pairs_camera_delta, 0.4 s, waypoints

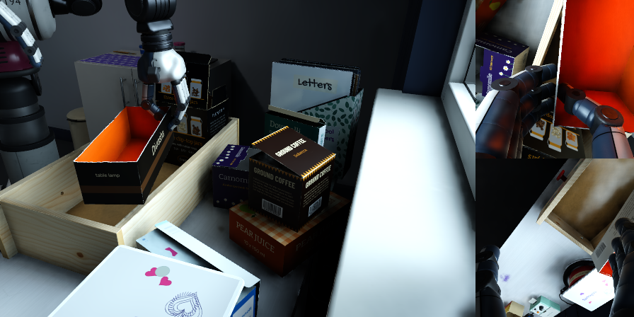R -420 -167 592, -1 89 46, 92 -17 35, 126, tips 0 -75 145, 23 74 147, 0 74 147, -23 74 147. L -146 -83 757, 6 89 44, -100 4 7, 0, tips 0 10 144, 23 -5 147, 0 -5 146, -23 -4 146. Camera 495, 0 -89 -46

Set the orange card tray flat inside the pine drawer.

R: position x=+0 y=+0 z=+0 rotation rx=-0.1 ry=+0.0 rz=+0.0 | L: position x=-27 y=+0 z=+42 rotation rx=-0.2 ry=+14.9 rz=+6.4 thumb thumb_x=+0 thumb_y=-20 thumb_z=-11 index index_x=+0 index_y=+13 index_z=-6 middle middle_x=+0 middle_y=+11 middle_z=-5 ring ring_x=+0 ring_y=+12 ring_z=-5
